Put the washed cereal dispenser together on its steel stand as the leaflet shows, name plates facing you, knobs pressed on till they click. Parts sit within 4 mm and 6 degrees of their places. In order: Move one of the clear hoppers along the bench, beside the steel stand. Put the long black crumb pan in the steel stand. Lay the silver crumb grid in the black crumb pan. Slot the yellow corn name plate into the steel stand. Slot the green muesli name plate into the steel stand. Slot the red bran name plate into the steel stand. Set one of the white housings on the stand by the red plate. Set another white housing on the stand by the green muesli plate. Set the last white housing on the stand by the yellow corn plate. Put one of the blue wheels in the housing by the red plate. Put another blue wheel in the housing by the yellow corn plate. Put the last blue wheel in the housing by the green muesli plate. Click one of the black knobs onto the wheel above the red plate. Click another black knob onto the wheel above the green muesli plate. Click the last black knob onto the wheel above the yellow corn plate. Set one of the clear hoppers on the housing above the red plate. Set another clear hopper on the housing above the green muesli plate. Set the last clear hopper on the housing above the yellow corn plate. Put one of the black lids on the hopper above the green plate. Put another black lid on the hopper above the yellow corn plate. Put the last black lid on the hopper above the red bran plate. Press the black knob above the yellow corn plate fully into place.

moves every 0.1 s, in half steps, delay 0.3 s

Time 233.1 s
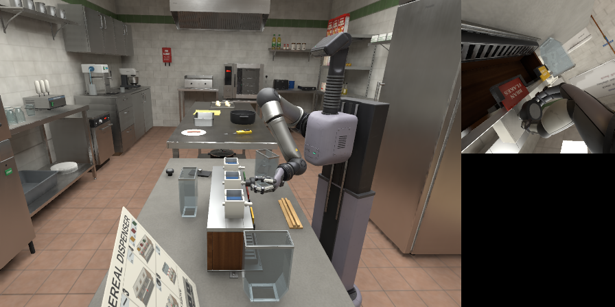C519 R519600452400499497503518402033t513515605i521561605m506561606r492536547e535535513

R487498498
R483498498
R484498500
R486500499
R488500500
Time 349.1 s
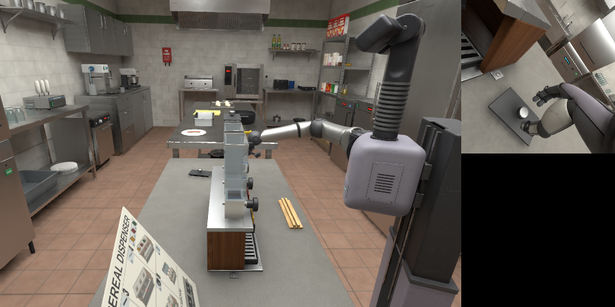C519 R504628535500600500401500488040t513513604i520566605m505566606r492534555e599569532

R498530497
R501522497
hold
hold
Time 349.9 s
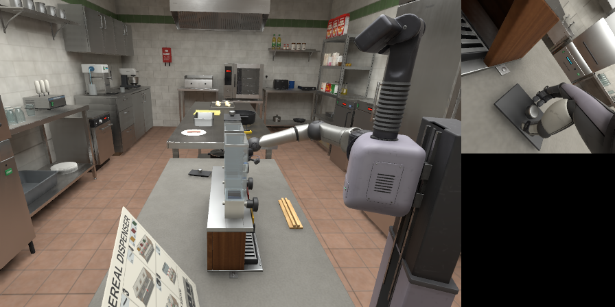C519 R503636534500600500401500486040t513513604i520566605m505566606r492534555e596571531

Rt500505500i500495500m500494500
Rt500504500i500495500m500494500
Rt500504500i500495500m500494500
Rt499504500i500494500m500494500
Rt499504500i500494500m500494500
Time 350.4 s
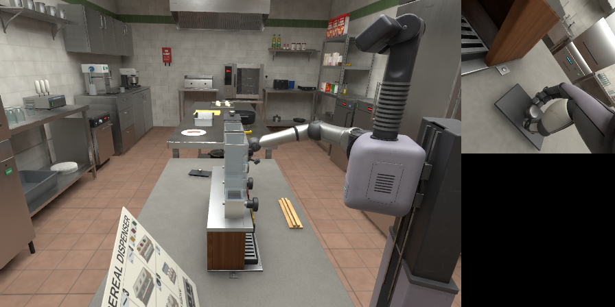C519 R503636534500600500401500486032t513517605i520561605m505561606r492534555e596571531

Rt500505500i500494500m500494500
Rt500499500i499494500m500499499
Rt500503499i499498499m500497498
Rt501509498i499497499m500495498r500500499
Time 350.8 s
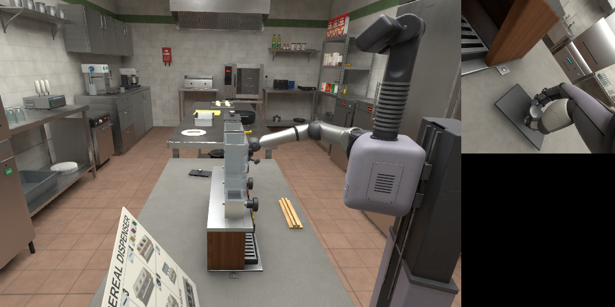C519 R503636534500600500401500486020t513521605i520554606m505553606r492534555e596571531

Rt501513497r500500497
hold
Ri499495498m499494498r500500498
Rr500500498
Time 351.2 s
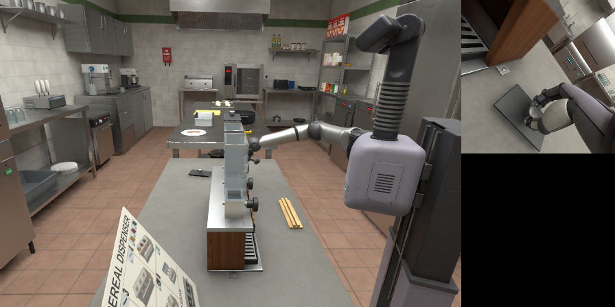C519 R503636534500600500401500486017t513521605i520552606m506552606r492534555e596571531

Rr500500498
hold
Rm500495498r500500498
hold
R500486500r500500498
R500464500
R499428498
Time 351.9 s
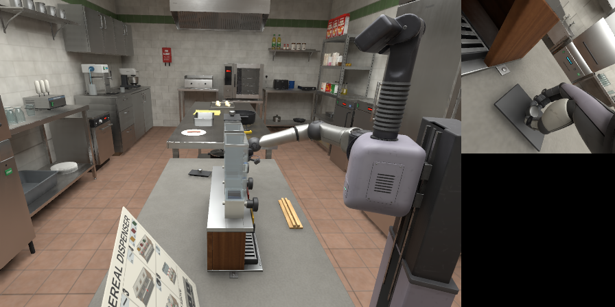C519 R503636534500600500401500486017t513522605i520552605m505551606r492534550e596571531

R501392497r499501499e517470506
R501362497500502500500e516466504
R501340497
R501328497t500513497m500494498r500501499
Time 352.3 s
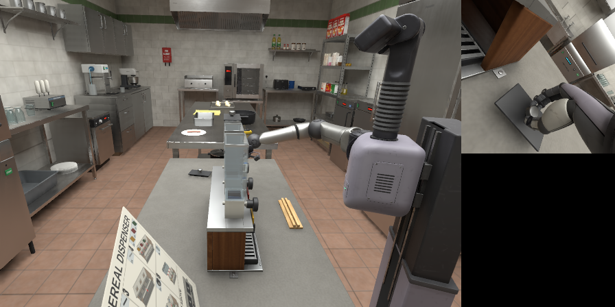C519 R503630534500600500401500486017t513522605i520552605m505551606r492534548e597570532

R501322497500502500500t500514496i499494498m500493497
R502320496
R501320497500504500500
R501320497e474444483
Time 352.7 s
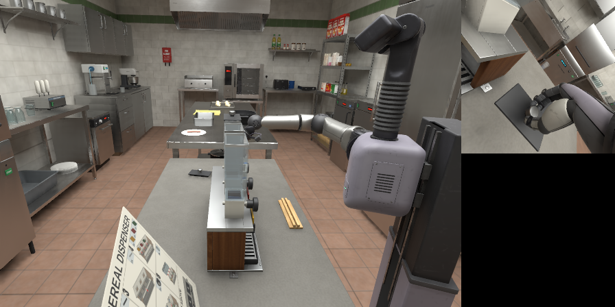C519 R503606534500600500401500487017t512522605i520552605m505552606r491535547e599564532

R501320497e463440477
R501320495500502500500e455436471
R501320495
R501324490500502500500
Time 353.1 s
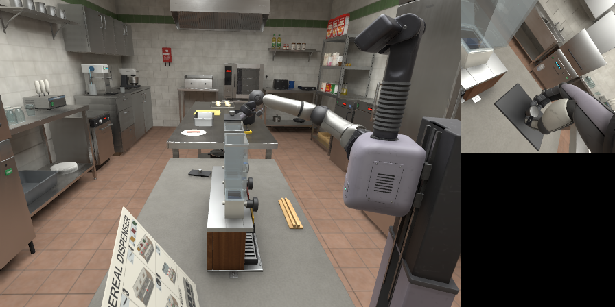C519 R503578534500600500401500489016t512523604i520552605m505552606r491536547e597554531

R502326483502502499500
R503340461502502499500
R504358432502502499500
R505388402e477444449
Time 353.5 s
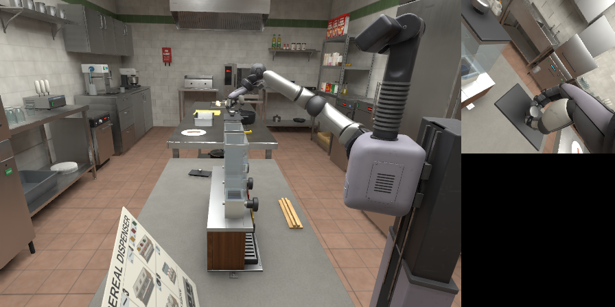C519 R503554534500600500401500490016t512523604i520552605m505552606r491536547e590544525

R500420377500502500500e490462464
R497452358500502500500e498476480
R496474340500504500500e504482486
R497490330e501482486
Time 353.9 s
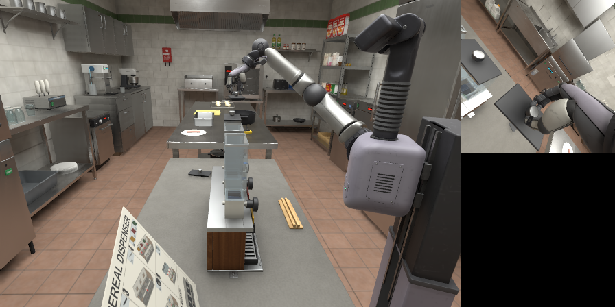C519 R503529524500600500400500491016t512523604i520552605m505552606r491536547e583531515

R499496322e495480480
R500498319500502500500e486476469
R500500319e479472457
R500500319500502500500e472470445
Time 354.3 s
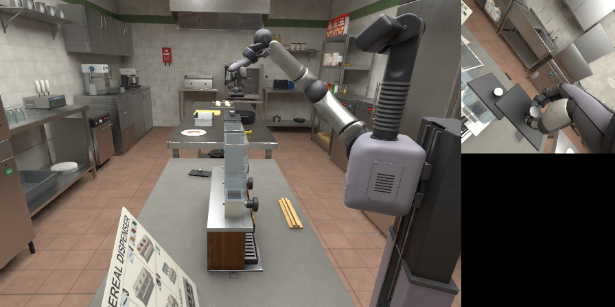C519 R502525500500600500400500493016t512523604i520552605m505552606r491536547e583527512

R501504321500502500500
R501508321
R499512322498502501500e464470419
R498518320e462474411
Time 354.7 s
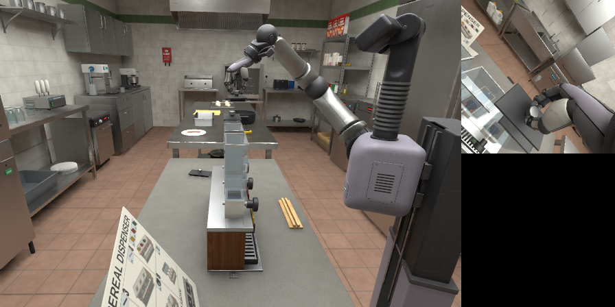C519 R502525472500600501400500494016t512523604i520552605m505552606r491536547e580523506

R499524322498502501500e461478402
R500528326500502500500e462482397
R500530335500502500500e468488394
R500530363500502500500e472494410
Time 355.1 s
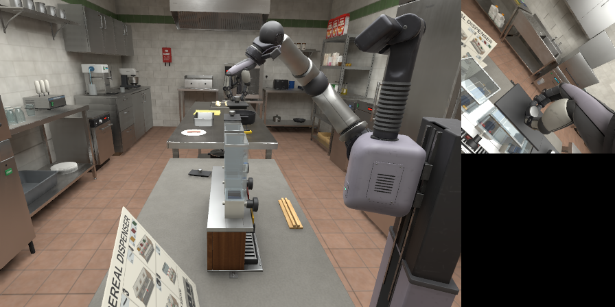C519 R502526447500600500400500495016t512523604i520552605m505552606r491536547e574518493

R502526408
R502528452
R502538483
R500542496
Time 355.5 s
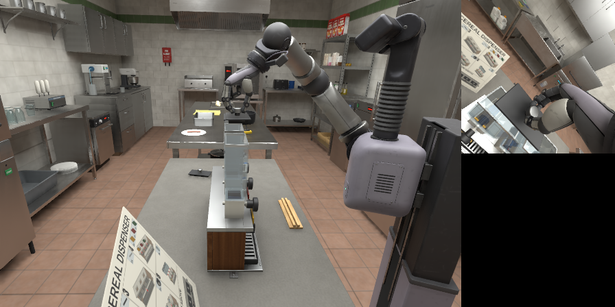C519 R501531419500600501400500496016t512523604i520552605m505552606r491536547e569515477

R500534500
R499520498
hold
R502502499
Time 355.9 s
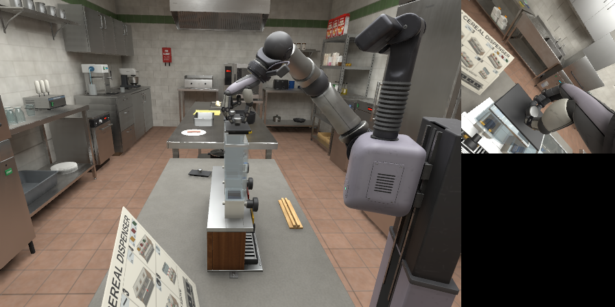C519 R502536416500600500400500496016t512523604i520552605m505552606r491536547e568516475

hold
hold
hold
hold
hold
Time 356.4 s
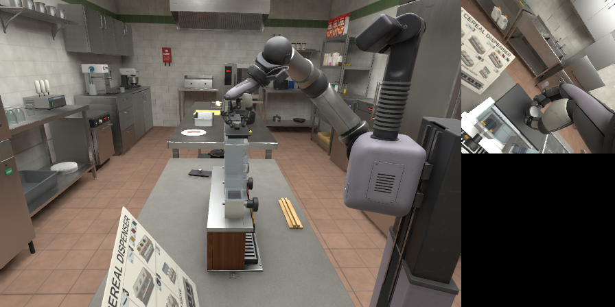C519 R502539415500600500400500496016t512523604i520552605m505552606r491536547e567516476

R502500499
R503500501
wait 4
R498502501507500512500
R498508504514500524500
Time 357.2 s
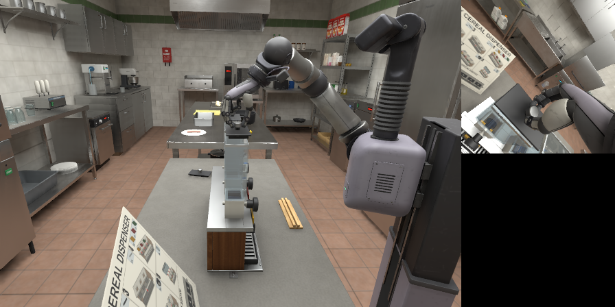C519 R502539416500600500400500496016t512523604i520552605m505552606r491536547e567516476

R498512504516500523500
R501514502510500517500
R503512498e502502503
R506508494502500503500e499502503
R508504490e499502498
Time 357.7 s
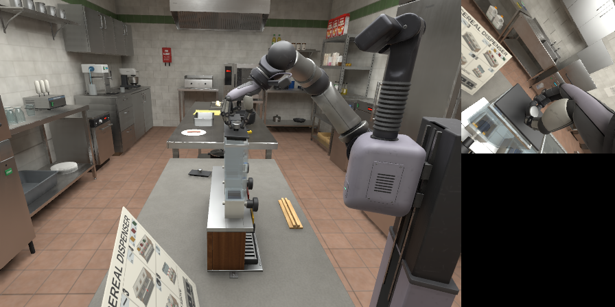C519 R501540416492599505400492496016t512523604i520552605m505552606r491536547e569515477

R512502488e500498496
R508504490498500497500
R504504495496500493500
R497506499495502487500
